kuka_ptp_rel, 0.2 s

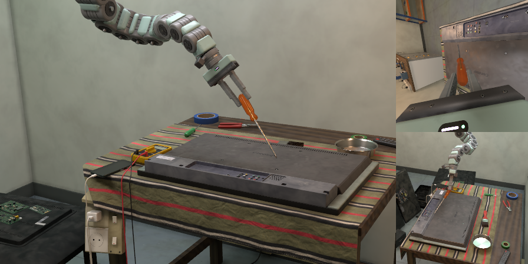R joints 1 -1 -29 30 140 23 49, 641 88 1004, 64 4 -76, -74 -22 -64, 28. Torso joints 494. Base. Camera 1484 -1513 1438, -52 81 -29, 85 53 -4

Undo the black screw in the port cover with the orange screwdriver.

PTP_REL {A1 7.79, A2 1.50, A3 -1.21, A4 0.22, A5 3.54, A6 4.09, A7 7.25}
GRIP(0.9)
